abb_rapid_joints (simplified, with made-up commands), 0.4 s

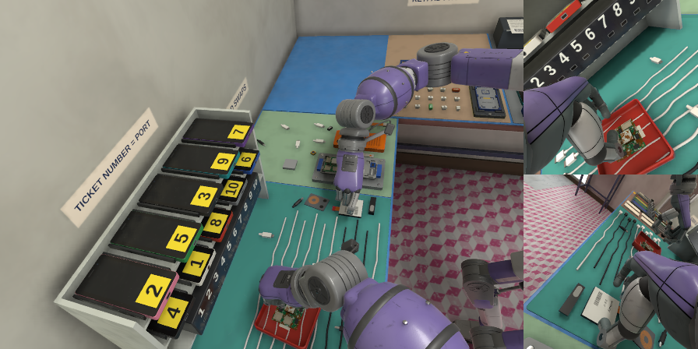R joints 106 40 -79 96 99 -60 -38, 512 -49 32, 0 0 -100, 6 100 0, 36, tips 15 12 113, 15 82 113, 7 44 73, -10 40 65. L joints 116 56 -89 95 67 -54 32, 619 243 63, 0 0 -100, -98 22 0, 12, tips 18 -28 107, 18 -66 108, 6 -44 74, -10 -40 66. Torso joints 336. Base. Camera 500 504 719, 28 -64 -71, -96 -25 -15
T_ROB_R: MoveAbsJ [105.5,40.1,-78.9,95.9,98.7,-60.4,-38.0], v10, fine, tool0;
T_ROB_R: g_MoveTo 35.9;
T_ROB_R: Set_thumb [15.1,12.0,112.9];
T_ROB_R: Set_index [15.4,82.1,113.3];
T_ROB_R: Set_middle [6.6,43.7,72.7];
T_ROB_R: Set_ring [-9.8,40.2,64.6];
T_ROB_L: MoveAbsJ [116.4,56.5,-88.7,94.8,67.3,-53.7,32.4], v10, fine, tool0;
T_ROB_L: g_MoveTo 12.0;
T_ROB_L: Set_thumb [17.6,-27.8,106.6];
T_ROB_L: Set_index [17.9,-65.8,107.7];
T_ROB_L: Set_middle [6.5,-43.7,74.4];
T_ROB_L: Set_ring [-10.3,-39.9,65.8];
Set_torso [336.1];
Set_base [0.0,0.0,0.0];

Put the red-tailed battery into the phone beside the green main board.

T_ROB_R: MoveAbsJ [104.4,40.0,-79.1,95.2,98.3,-59.7,-38.9], v20, fine, tool0;
T_ROB_R: g_MoveTo 36.0;
T_ROB_R: Set_thumb [14.8,12.4,113.0];
T_ROB_R: Set_index [15.5,82.4,113.3];
T_ROB_R: Set_middle [6.6,43.7,74.0];
T_ROB_R: Set_ring [-9.8,40.3,66.1];
T_ROB_L: g_MoveTo 12.1;
T_ROB_L: Set_thumb [17.6,-27.3,106.5];
T_ROB_L: Set_middle [6.5,-43.8,74.6];
T_ROB_L: Set_ring [-10.3,-39.9,65.9];
Set_base [0.0,0.1,0.0];
